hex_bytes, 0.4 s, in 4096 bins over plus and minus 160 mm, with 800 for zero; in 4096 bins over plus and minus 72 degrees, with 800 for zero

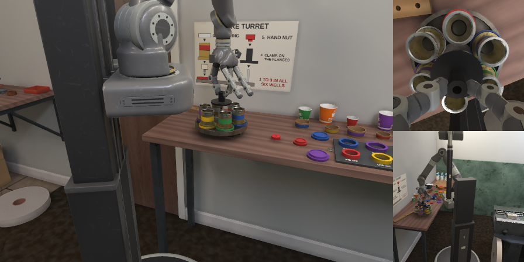R 101 278 1084, 0 100 0, 62 0 -79, 19, tips 0 -24 175, 30 124 158, 0 18 177, -30 126 156. Base. Camera 458, -1 39 92, 100 1 0

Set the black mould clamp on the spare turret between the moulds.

8067F48907FB80D800F87800800800800800800800800800800800800800800800
